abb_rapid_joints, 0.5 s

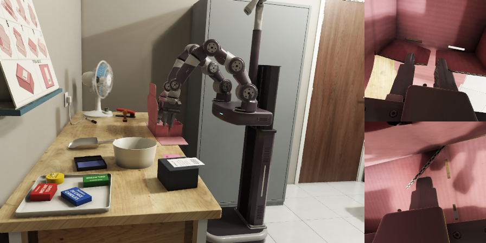R joints -12 43 -1 111 23 10 -10, 510 -81 913, 28 13 -95, 2 -99 -13, 0. L joints -11 29 17 100 -3 27 -75, 478 116 938, 13 0 -99, -99 -2 -13, 31. Torso joints 716. Base. Camera 756 1655 1281, -22 -95 -20, -97 22 6
T_ROB_R: MoveAbsJ [-11.6,42.8,-0.9,110.9,22.6,10.3,-9.9], vmax, fine, tool0;
T_ROB_R: g_MoveTo 0.0;
T_ROB_L: MoveAbsJ [-10.6,29.0,16.6,100.3,-3.1,26.8,-75.3], vmax, fine, tool0;
T_ROB_L: g_MoveTo 30.6;
Set_torso [716.0];
Set_base [0.0,0.0,0.0];

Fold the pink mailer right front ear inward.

T_ROB_R: MoveAbsJ [5.3,36.8,10.2,107.2,52.3,22.2,-52.1], vmax, fine, tool0;
T_ROB_R: g_MoveTo 0.3;
T_ROB_L: MoveAbsJ [-10.5,30.0,16.7,99.7,-2.6,27.0,-75.9], vmax, fine, tool0;
T_ROB_L: g_MoveTo 31.7;
